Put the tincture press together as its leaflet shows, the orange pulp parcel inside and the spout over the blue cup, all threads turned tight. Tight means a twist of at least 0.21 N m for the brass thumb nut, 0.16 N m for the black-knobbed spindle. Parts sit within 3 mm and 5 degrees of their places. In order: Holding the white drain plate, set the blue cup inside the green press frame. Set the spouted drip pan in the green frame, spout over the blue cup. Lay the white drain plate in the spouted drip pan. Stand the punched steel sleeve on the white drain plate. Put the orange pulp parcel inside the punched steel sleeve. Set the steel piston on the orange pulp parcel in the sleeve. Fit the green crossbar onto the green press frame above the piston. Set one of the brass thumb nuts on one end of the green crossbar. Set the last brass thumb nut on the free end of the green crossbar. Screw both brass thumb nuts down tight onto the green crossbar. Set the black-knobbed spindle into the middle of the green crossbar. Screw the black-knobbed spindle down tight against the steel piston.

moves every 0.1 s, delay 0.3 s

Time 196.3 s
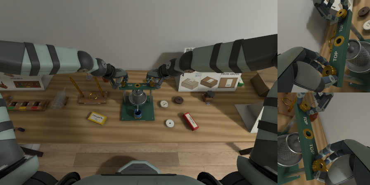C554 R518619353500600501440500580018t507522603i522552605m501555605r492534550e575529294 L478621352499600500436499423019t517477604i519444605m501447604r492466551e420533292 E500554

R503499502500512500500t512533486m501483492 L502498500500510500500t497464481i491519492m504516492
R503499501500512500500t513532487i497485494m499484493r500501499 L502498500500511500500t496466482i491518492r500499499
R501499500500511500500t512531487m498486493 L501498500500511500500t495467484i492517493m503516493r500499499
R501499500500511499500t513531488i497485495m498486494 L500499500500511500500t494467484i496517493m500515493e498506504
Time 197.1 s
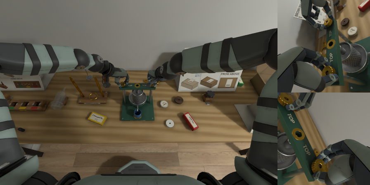C554 R518619354500600501467499594020t507521604i520553605m505555605r492535547e568527294 L479621352500600499415499447019t519477604i521446605m505445605r492464547e418536293 E500554

R501499500500512500500t516537482i497481492 L498498502500511501500t494463480i498519492m499519491
R500499500499512500500 L498498502500510500500t494462479
R500499499500511499500 L498498502500510500500t493461478i497519492m499519490
R499499499500511499500 L498498502500511500500i497518492m496517492
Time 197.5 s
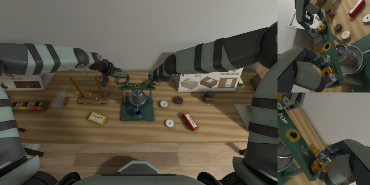C554 R518619354500600501482499598019t507522604i520554605m504554604r491536546e564526294 L479621352499600499408499461017t519476604i520448605m505445605r492464547e418537294 E500554

R499499499500511500500t517534484m500486494 L498498502501511500500t491462479i497517493m495516493
R499499500500510500500 L497498505502509500500t499466481i497512494m494517492
R499499500499507500500t519532485 L497498507501505500500t498473485i498510495m495515493
Rt519531486i495481492m500486493 Lt497478489i498507497m497514494
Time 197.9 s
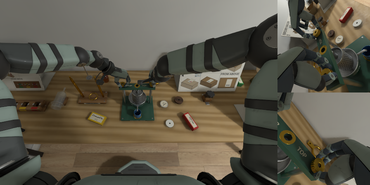C554 R518619354500600501498499600018t505523603i522554605m504554604r491536546e559526295 L479621351500600498403499476009t520471603i519453603m510446604r492464547e420538296 E500554

Rt520530487 Lt495489495i498509497m499515494
R499499500500501499500m500487494 Lt494491497i499509498m499513495
R499498500t514523492i496485495m499490496 L495498507t496493497i499508497
R499494499t505508499i498495499m499497499 L494493507t494501501i500502499m500506497r500501502
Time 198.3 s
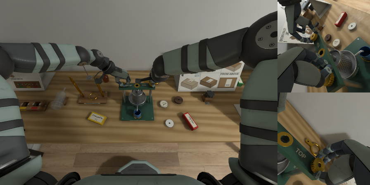C554 R518619354499600501505499600018t506523603i522554605m505554605r491536546e556526295 L479621351500600498401500484000t522458597i518454603m505447604r492464547e420539297 E500554

R499490499t499500500i499500500m499500500e503497497 L494489506t491518505i501488501m501493500r500502505
R499489499i499500500m500501500 L494489505502499500500t490531506i501480501m501485500r500501505
Rt500500499i500500499 Lt489534506i501480501m500484501r500501505
Rt501498500i500502500m501503500r500499501 Lt495520502i500487501r500501505
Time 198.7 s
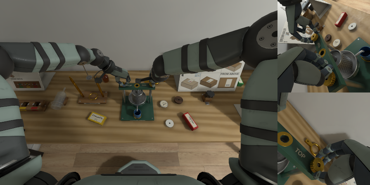C554 R518619354500600501505499600020t506522604i523555606m505554605r491536546e556526294 L479620351500600498401499484000t524458598i519452604m505447605r492464548e421538296 E500554

Rt504495501i499505500m501506501r500499504 Lt498508500i500495500m500496500
Rt505493501i498508500m500509500
Rt505491501i499510500m500511500r501499505
Rt503491500i499509500m500510500r501499505
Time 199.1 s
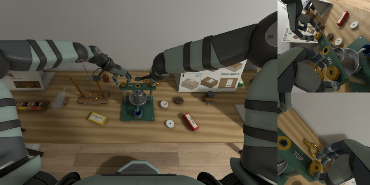C554 R519616353500600501506499600022t506521603i522556605m505556605r491536547e558524293 L478618352500600500401500483045t513490605i520431606m505432605r492466554e421537295 E500554

Rt502494500m500505500
Rm500502500r500499503
R500501499 L500500499
R500505499500501500500 L500505499
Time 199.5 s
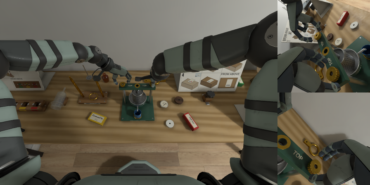C554 R519616353500600501506499600043t511512604i520567606m505568605r492534553e557524293 L478618352500600500401500483046t513490604i520431605m505432605r492466556e421537295 E500554

R501508498 L501509499
R501506499 L501506499
L500502499500501500500
R500500498500501500500
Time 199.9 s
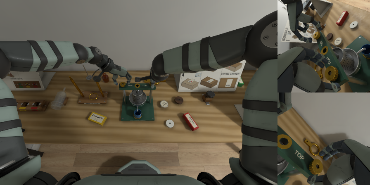C554 R518618353500600501506499600046t512510604i520568605m505569605r492533555e557525294 L478620352500600500401500483046t513490604i520431605m505432605r492466556e421537295 E500554

R500499498500498500500 L501499498500497500500
R500499498500478500500 L501499498500478500500
R501500499500457500500 L501499499500458501500
R502499498500448501500 L502498499500448501500e496490492
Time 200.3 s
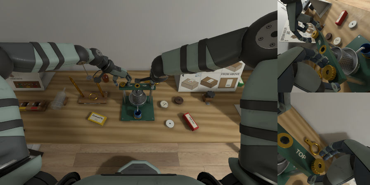C554 R518619353500600501507499600046t512510604i520568605m505569605r492533555e556526294 L478621352500600500401500483046t513490604i520431605m505432605r492466556e421538296 E500554

R503499498500450501500t500503500i500498500m500498500 L502498499500450500500t500498500i500502500m500502500
R502499500501468501500t500506500i500495500m500495500 L501499499501468500500t500494500i500505500m500505500
R500499501501487501500t500509500i500491500m500492500 L499500500501488500500t500491500i500509500m500508500
R498499499500497500500t500511500i500490500m500490500 Lt500489500i500510500m500510500
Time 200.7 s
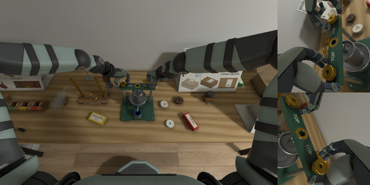C554 R518619353501600500448500586046t512510604i520568605m505569605r492533555e570527293 L478621352499600499429499429046t513490604i520431605m505432605r492466556e418535293 E500554

Rt500511500i500489500m500489500 L497499499500499500500t500489500i500511500m500511500
R499499498500500500500t500509500i500494500m500495500 Lt500495500i500505500m500502500
Rt501500500i500498500m500499500 Lt500491497i499503499m500502498r500500499
R501499499500499500500t503517495i498492497m500492497r500501499 L501500499500500500500t502477491i498510496m499509495r500500497
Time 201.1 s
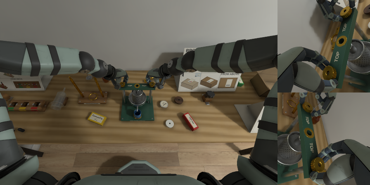C554 R518619353500600501432499573027t512519605i520559606m505559605r492533555e576530293 L478621352499600500444499417028t513481605i520441605m505441605r492466556e420533292 E500554

Rt504532486i497483494m499484493r500500498 L501499499t504465483i498516494m499516492
Rt505537482i497480492m499481491r500500497 L501498499500499500500t503470487i499514495m499513494
L501498500500500500500t503468485i498516495m500515494r500500498
R500499500500504500500t505538480i497478491m500481491r500500498 L501498500500504500500t504465482i498518493m500516493r500500498
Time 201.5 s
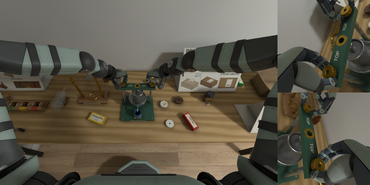C554 R518619353500600501431499573022t512521605i520556606m505557605r492534555e576530293 L478621352499600499445499416022t513478604i519443605m505443604r492466554e420533292 E500554

R499499500500509500500t505539478i496477490m500480490r500500498 L501498500500509499500t504464481i498519493m500517493r500500498
R499499499500511500500r500500498 L501498500500512499500r500500498
R499499499500512500500t506540478r500500498 L501498499501512500500i497518493r500500498
R502499500501512500500 L502498499501512500500
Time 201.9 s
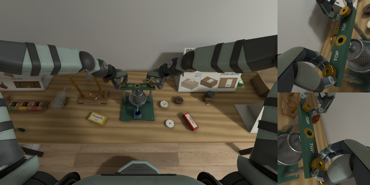C554 R519619354500600501435500576020t512522604i522555605m506556605r492534552e575530294 L478621352499600499442498418021t514477604i520443605m505444604r492466551e420533292 E500554

R503498500501512500500t512542477i500480492r500501498 L502498499500512500500t500464481i497519493r500499498
R504499500500512500500 L502498499500512500500
R504499500500512500500t514540478i500481492r500501498 L502498498500511500500
Rt514539480i497484493m495480490 L502498498500507500500t496464481m500514493r500499499
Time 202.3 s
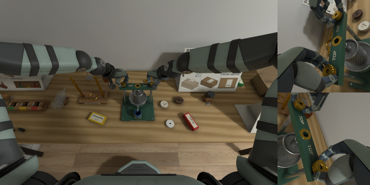C554 R518619353500600501448499585021t506521604i517554605m508556605r492534550e573528293 L478621352499600500429499430020t518477604i519443605m504445604r492466549e419534292 E500554

Rt514537482i496486494m494480490r500501499
Rt515535484i495487495m494481491
Rt515534484r500501499 L502498498500501500500t494464481r500499499
R503498500500502500500t516535483i497485494m499483492 L502498498500502500500
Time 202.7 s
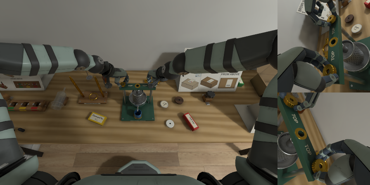C554 R518620353500600501459499591020t506522604i521553605m510556605r492535548e570527293 L478621352499600499421499439020t520477604i519443605m504446604r492465548e418535292 E500554

R503498500500505500500i497484494e498503502 L502498499500505500500
R502499500501508500500t515536482i497483493m497482491e495502503 L502498499500508500500t493464481
R501499500501509500500t514537481i496482493 L502498499500509500500
R500498499500509500500 L503499498500509500500t493464481
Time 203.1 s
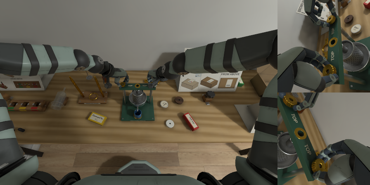C554 R519619353500600501460500592020t508522604i521555605m507555605r492536547e570527293 L478621352499600499420499440020t520477604i519443605m504446604r492464547e418535292 E500554

R499498499t515538479i496480492m502488495
Rt515538479i497479491m503490495 L503498498500503500500
Rt515539479
Rt514538479m501489494
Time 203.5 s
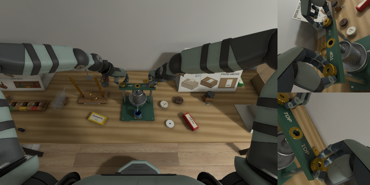C554 R519620353500600501471499596018t508523604i520555605m501551603r492536547e568527293 L478621352499600499414499449020t514476604i520442605m504446603r492464547e418536293 E500554

R497498499500501500500t513537480
R497498498500504500500t514536481
R497499498500507501500
R497499498500509501500
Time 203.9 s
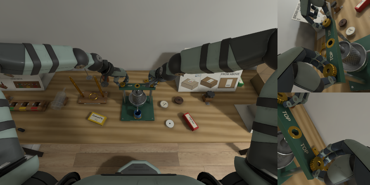C554 R519620354500600501472499596018t510523604i521555605m504552603r492536547e568527293 L478621352499600499414499449020t513476604i520442605m504446603r492464547e418536293 E500554

R497498498500509500500
Lt498465481i498521492m501512494
R497499499500502501500
R498498498500501501500
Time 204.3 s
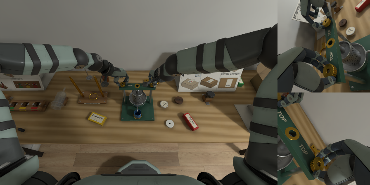C554 R519620353500600501481499598018t509523603i522555605m504552604r492536547e565526293 L478621352499600499414499449020t512476603i520442605m504446603r492464547e418536293 E500554

R498498498
R497499499500501500500t517536481m500488495 L503498497
R497498498500504500500
R498498498500507501500 Lt503465482i497523491m500514494
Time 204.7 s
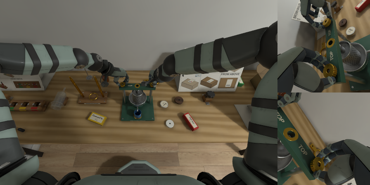C554 R519620353500600501484499599017t508523603i522555605m504552603r492536547e564526293 L478621352499600499414499449020t512477603i520442605m504446603r492464547e418536293 E500554

R498498498500509501500t518536480 Lt516475486i496522491m499517492
R497498498500509500500 Lt511486494i497519493
R494498498500506500500t516534482m500494497 Lt509491497i499516494m498518492
Rt514532483i496477490m500502501 Lt507496500i503514495m499516493
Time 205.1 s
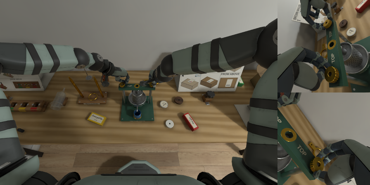C554 R519620353500600501490499600017t508523603i522555605m505551603r492536547e561526293 L478621352499600500413499450000t505452593i519450603m506449603r492464547e418536292 E500554

Rt514531484m500504502 Lt502522511i505496502m500499501r500502506
Rt514530485i496478491 Lt502523511i505496502
Lt503523510i503497501m501498500
Rt514528487i495480492m500496498 Lt504524509i501499500m501500499r500501505
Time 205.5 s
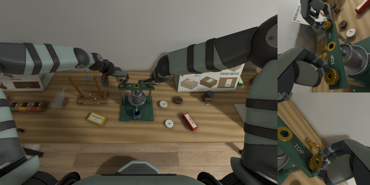C554 R519620353500600500498500600013t512525603i522556605m505545601r492536547e558526293 L478621352499600500413499450000t509449593i518451604m504450605r492464547e417536293 E500554

Rm500495497 L494505496499500500500t505526509i500501500
Lt504526507i499501500
R491498499m500499499 Lt504527506
Lt504528506
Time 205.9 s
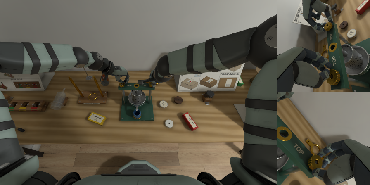C554 R519620354500600501498499600013t512525603i522556605m505546601r492536547e558526294 L478619353500600501413500451000t512460600i521447606m505448605r492466554e417536293 E500554

Lt504530505
Lt504531505
R497499499500500500500 L496500499500500500500t505532504
Rt515529486i495479491 Lt505533504
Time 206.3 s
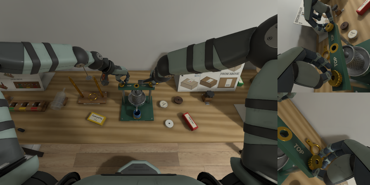C554 R519620353500600500498500600013t512524603i522556605m505545600r492536547e558526294 L479619353501600501413501451003t512464602i520448606m506449605r492467556e416536293 E500554

L496502498t503521502
R495499499500500500500 Lt499502500
Ri498479492m500498499 Lt497484499
Rt513530485m500497499 Lt496480498
